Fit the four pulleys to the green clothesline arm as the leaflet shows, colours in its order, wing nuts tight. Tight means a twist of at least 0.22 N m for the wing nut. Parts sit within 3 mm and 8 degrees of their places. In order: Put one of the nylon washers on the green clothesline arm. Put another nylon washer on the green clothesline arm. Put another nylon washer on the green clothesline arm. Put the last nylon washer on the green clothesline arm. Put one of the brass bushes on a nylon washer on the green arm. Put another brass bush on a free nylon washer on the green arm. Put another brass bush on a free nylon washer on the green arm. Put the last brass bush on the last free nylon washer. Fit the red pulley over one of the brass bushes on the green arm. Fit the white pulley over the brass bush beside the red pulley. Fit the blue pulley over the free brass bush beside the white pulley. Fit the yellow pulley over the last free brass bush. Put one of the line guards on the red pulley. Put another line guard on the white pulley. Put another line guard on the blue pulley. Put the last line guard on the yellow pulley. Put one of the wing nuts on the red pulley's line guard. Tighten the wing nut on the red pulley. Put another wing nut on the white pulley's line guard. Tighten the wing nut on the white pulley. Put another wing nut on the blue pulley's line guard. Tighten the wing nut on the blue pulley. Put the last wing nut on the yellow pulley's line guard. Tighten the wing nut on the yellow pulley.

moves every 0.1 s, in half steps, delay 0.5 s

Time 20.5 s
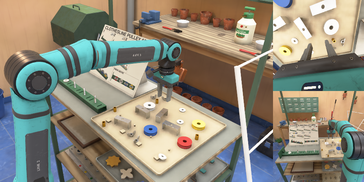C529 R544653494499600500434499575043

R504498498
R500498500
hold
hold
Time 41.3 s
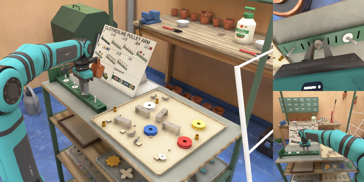C529 R443662519500600500434500575028

R498500499500500500514
R498500499500500500510
hold
R500498497
R500486497
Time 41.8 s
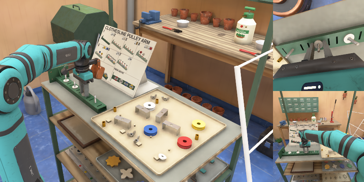C529 R443663519500600500434500575028

R500466497
R501438496
R505416491
R524420473500502500505
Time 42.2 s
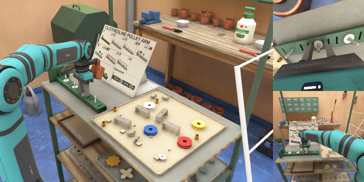C529 R443663519500600500434500575038

R546450445497508503500
R568480419496514505500
R580498406495516506500
R585506401496516505500
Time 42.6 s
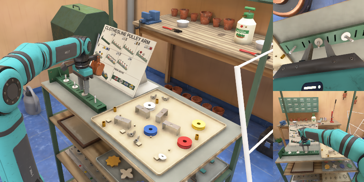C529 R443654519500600500434500575038

R587508400495516504500
R588508399494518505500
R589508399494518505500
R588508400492516505500
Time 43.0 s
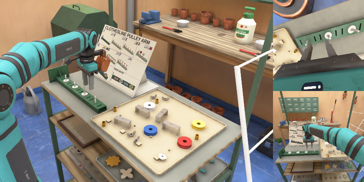C529 R454648507497600498439500579043

R587508398493516503500
R587508400492516502500
R586510399492518502500
R587510398492516503500
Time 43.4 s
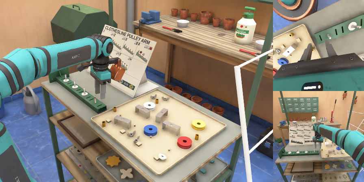C529 R468650491493600496447499585043

R587508399492516503500
R589508399492516503500
R588508400490516503500
R589508399490516503500
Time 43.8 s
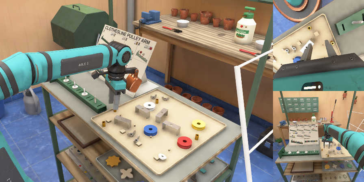C529 R486652471489599493458501591043

R588508399490516503500
R588510400491516503500
R587508398491516504500
R585508402491516502500
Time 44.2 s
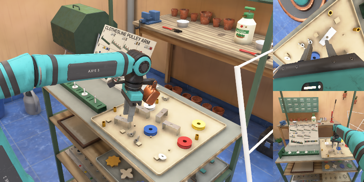C529 R500653455485599491466503594043

R579508407489516502500
R567506424491512502500
R548504446494508501500
R528502466496504499500
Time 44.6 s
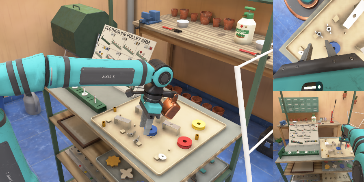C529 R516655437481598488476507597043

hold
R503498494
R500498500498500500500
hold
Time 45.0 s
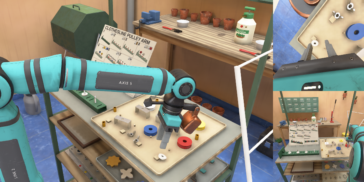C529 R531657420478596486486511598043

hold
hold
hold
hold
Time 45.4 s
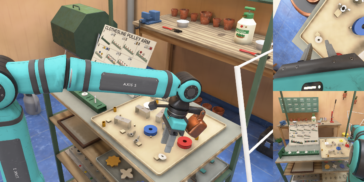C529 R533657418478596485487512598043

R496498501
hold
hold
R498498502
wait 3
